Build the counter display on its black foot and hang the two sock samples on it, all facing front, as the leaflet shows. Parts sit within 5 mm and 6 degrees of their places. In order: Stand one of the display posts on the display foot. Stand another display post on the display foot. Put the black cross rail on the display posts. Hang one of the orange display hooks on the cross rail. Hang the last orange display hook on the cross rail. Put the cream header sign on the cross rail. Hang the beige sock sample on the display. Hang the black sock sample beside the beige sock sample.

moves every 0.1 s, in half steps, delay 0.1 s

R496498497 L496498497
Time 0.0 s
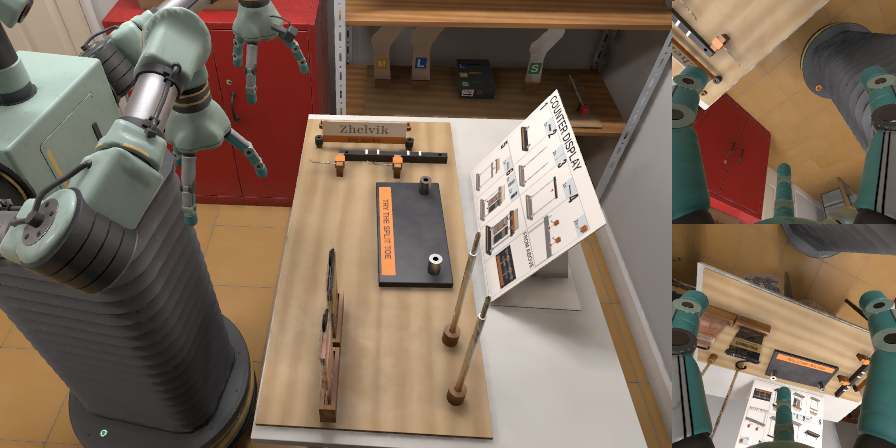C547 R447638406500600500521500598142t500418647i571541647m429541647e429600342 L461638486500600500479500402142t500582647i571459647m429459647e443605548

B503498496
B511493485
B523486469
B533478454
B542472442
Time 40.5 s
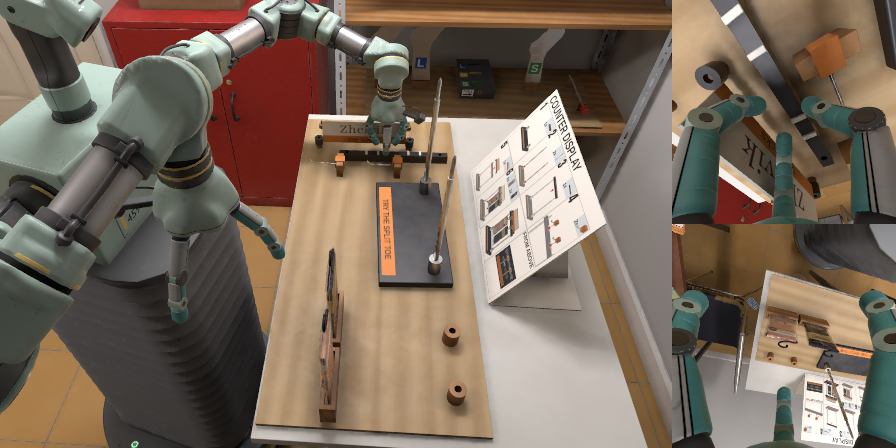C547 R459625355500600500533500595142t500418647i571541647m429541647e420594303 L529716527500600500493500400040t500528647i524486647m476486647e466637551

L497542495e517504489
L498544496
L496532497501500497500
hold
hold
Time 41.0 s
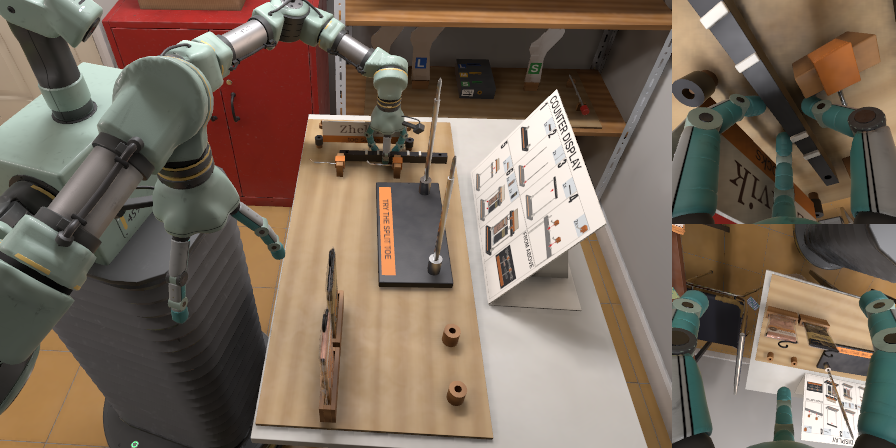C547 R459625355500600500533500594142t500418647i571541647m429541647e420594303 L529723526500600500493500400040t500528647i524486647m476486647e468638550

L497498499t500495500i496502500m504502500
Li495503500m505503500
Lt500495500
Lt500495500i495503500m505503500
Lt500495500i495503500m505503500
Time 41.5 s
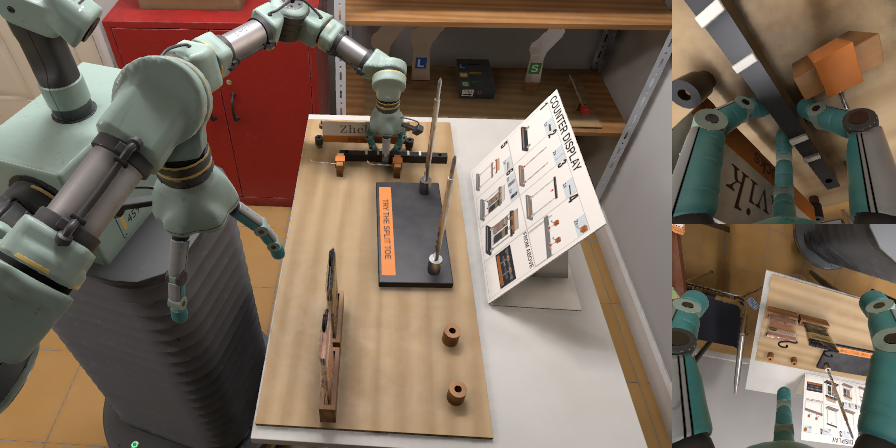C547 R459625355500600500533500595142t500418647i571541647m429541647e420594303 L529724526501600500493500400030t500522647i520488647m480489647e467638550

Lt500495500i495503500m505503500
Lt500500499i500501499m506503499
Lm506504499
Lt500500499m504503499
Lt500491497i492505497m505504497
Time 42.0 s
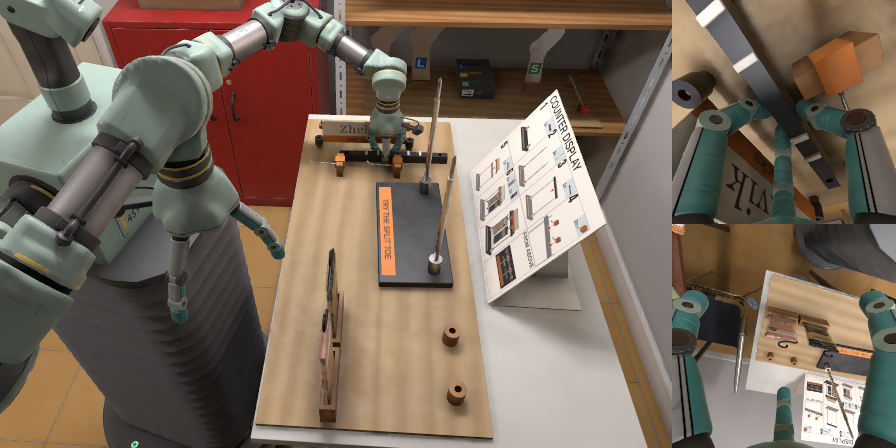C547 R459625355500600500533500594142t500418647i571541647m429541647e420594303 L529724526501600500493500400024t500522647i518490646m486491647e467638550

L497496499t500485495i485508494m510508494
Lt500482493i482511491m515511490
Li487511493
Li493511495m510512492
Lt500485493i496511496m506512495
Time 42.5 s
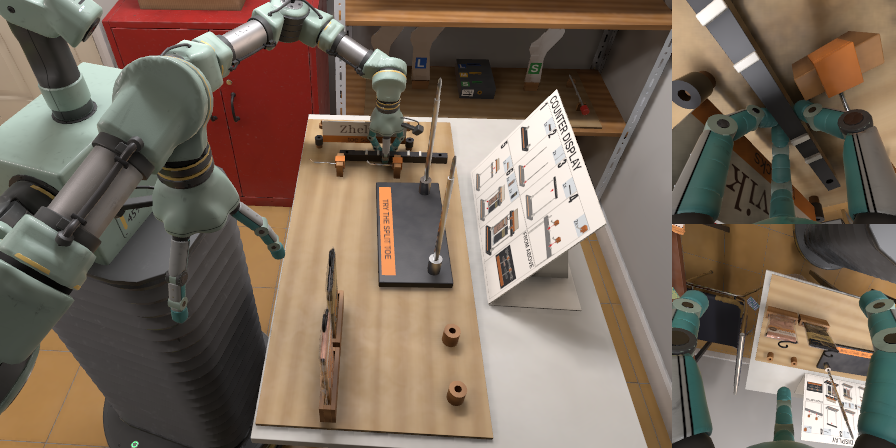C547 R459625355500600500533500595142t500418647i571541647m429541647e420594303 L529724526501600500493500400013t500520647i508491644m493491644e467638550

Lm505512495
Lt500484493i497512495m504513495
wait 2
L497470499500498500500t500483492i498513496m503513495
L498440496500492500500
L495400489500478500500m502513496
